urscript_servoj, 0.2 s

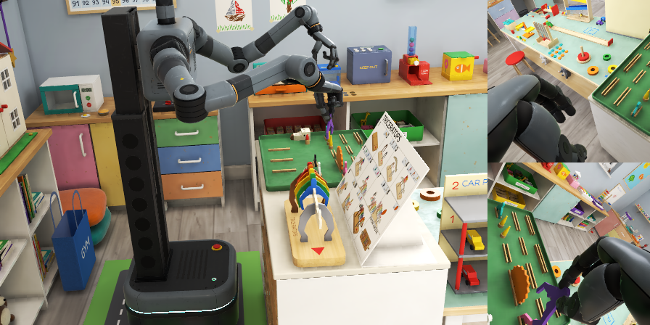R joints 22 74 -18 117 77 -54 -7, 588 -277 228, 18 -1 -98, 72 68 12, 2, tips 16 32 123, 24 56 125, 6 45 64, -13 42 57. L joints 39 37 0 91 60 -97 7, 633 275 255, -22 -24 -95, -92 36 12, 42, tips 17 -17 124, 26 -76 125, 6 -76 124, -13 -40 66. Torso joints 636. Base. Camera 344 -1961 814, -2 92 -40, 100 0 -6
servoj([0.3860, 1.2894, -0.3209, 2.0334, 1.3372, -0.9497, -0.1305]) # right
rq_move(250) # right
set_thumb([0.016, 0.032, 0.123]) # right
set_index([0.024, 0.056, 0.125]) # right
set_middle([0.006, 0.045, 0.064]) # right
set_ring([-0.013, 0.042, 0.057]) # right
servoj([0.6786, 0.6416, -0.0021, 1.5850, 1.0416, -1.6961, 0.1187]) # left
rq_move(143) # left
set_thumb([0.017, -0.017, 0.124]) # left
set_index([0.026, -0.076, 0.125]) # left
set_middle([0.006, -0.076, 0.124]) # left
set_ring([-0.013, -0.040, 0.066]) # left
set_torso([0.636])
set_base([0.000, 0.000, 0.0000])

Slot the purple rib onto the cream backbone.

servoj([0.2381, 1.3987, -0.1937, 2.0581, 1.3354, -0.9135, -0.0325]) # right
rq_move(255) # right
set_thumb([0.018, 0.042, 0.121]) # right
set_index([0.023, 0.047, 0.121]) # right
servoj([0.6784, 0.6419, -0.0026, 1.5857, 1.0408, -1.6958, 0.1187]) # left
set_index([0.027, -0.076, 0.125]) # left
set_middle([0.006, -0.077, 0.124]) # left
set_base([0.000, 0.000, 0.0004])
